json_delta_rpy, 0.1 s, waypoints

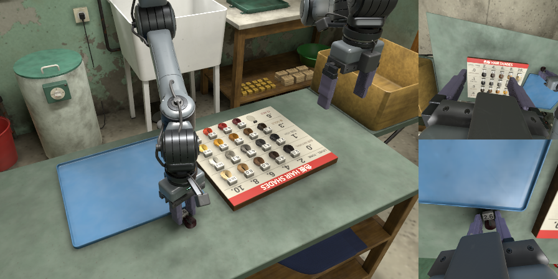R 331 -298 820, 0 0 -100, -28 96 0, 31. L 388 62 1082, 0 0 -100, 0 -100 0, 94. Base. Camera 821 -481 1461, -70 35 -62, 45 89 1

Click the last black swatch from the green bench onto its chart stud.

{"right": {"position": {"x": -0.6, "y": 0.3, "z": -3.9}, "rotation": {"roll": 0.0, "pitch": -0.1, "yaw": 0.4}}, "left": {"position": {"x": 0.2, "y": 0.1, "z": 0.6}}, "base": {"forward": -0.2, "left": 0.4, "turn_left": 0.0}}
